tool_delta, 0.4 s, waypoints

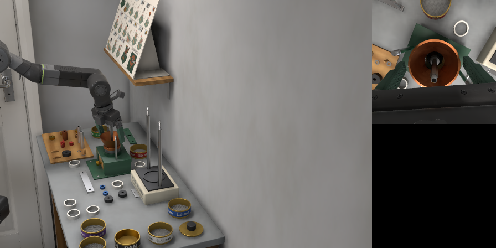R -273 848 1732, 14 97 18, 79 0 -62, 106. Base. Camera 989, 1 42 91, 100 -2 0

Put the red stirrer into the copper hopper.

R510494445500500499500 B500500500
